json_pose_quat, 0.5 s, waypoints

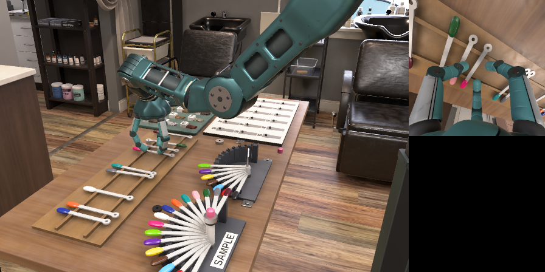R 512 -260 941, -1 0 -100, 19 98 0, 39, tips 0 -27 153, 24 14 152, -24 14 152. Base. Camera 208 641 1401, 16 -90 -42, -98 -18 0
{"arm": {"position": [0.512, -0.260, 0.941], "rotation": [0.003, -0.097, -0.995, 0.002], "gripper": 0.039, "thumb": [0.000, -0.027, 0.153], "index": [0.024, 0.014, 0.152], "middle": [-0.024, 0.014, 0.152]}, "base": [0.000, 0.000, 0.000]}

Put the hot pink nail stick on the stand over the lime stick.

{"arm": {"position": [0.512, -0.260, 0.924], "gripper": 0.014, "thumb": [0.000, -0.014, 0.153], "index": [0.015, 0.008, 0.153], "middle": [-0.013, 0.007, 0.152]}}
